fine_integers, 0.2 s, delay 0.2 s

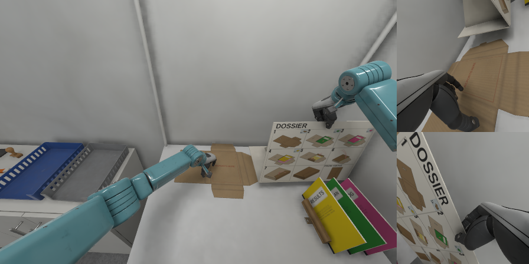R 557 -487 1175, -15 -46 -87, 97 9 -22, 0, tips 14 37 123, 20 49 124, 2 49 124. L 555 -50 886, 1 -1 -100, -80 61 -1, 47, tips 15 -4 123, 16 -89 124, 6 -43 74. Base. Camera 118 0 1498, 77 1 -64, 1 -100 0
55726,-48744,117529,18784,21668,-6879,0,1405,3719,12312,2015,4864,12375,203,4890,12353,55490,-4980,88634,-13943,28133,-130,4697,1503,-432,12340,1562,-8923,12438,583,-4336,7443,0,0,0

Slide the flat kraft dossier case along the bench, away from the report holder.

55735,-48664,117651,18768,21680,-6887,0,1744,7044,10605,1917,2593,10994,485,3939,11783,55493,-5017,88500,-13953,28121,-155,4709,1441,-386,12339,1566,-8942,12437,630,-4333,7456,-10,4,-1
